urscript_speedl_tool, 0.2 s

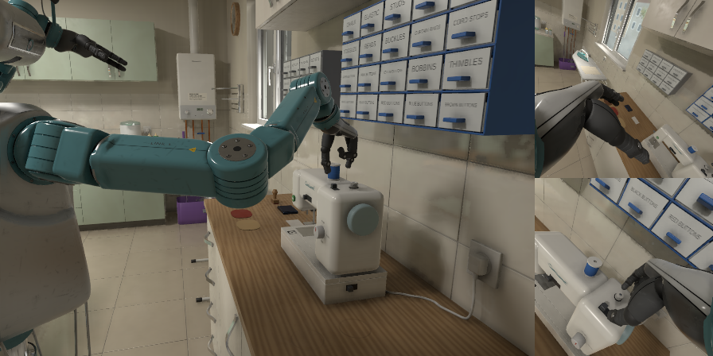R 175 163 884, 1 98 22, 87 -12 48, 31, tips 15 15 124, 15 78 125, 7 44 74. L -419 -98 1043, 88 47 -6, -2 -9 -100, 96, tips 15 12 123, 21 -106 124, 4 -106 125. Camera 503, 0 21 98, 100 0 0

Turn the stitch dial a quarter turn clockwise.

speedl(in_tool([0.031, -0.104, -0.006, -0.02, -0.36, -0.61]), a=5) # right
rq_move(173) # right
set_thumb([0.000, 0.000, 0.000]) # right
set_index([0.000, 0.000, 0.000]) # right
set_middle([0.000, 0.000, 0.000]) # right
speedl(in_tool([0.000, 0.000, 0.000, 0.00, 0.00, 0.00]), a=5) # left
rq_move(0) # left
set_thumb([0.000, 0.000, 0.000]) # left
set_index([0.000, 0.000, 0.000]) # left
set_middle([0.000, 0.000, 0.000]) # left
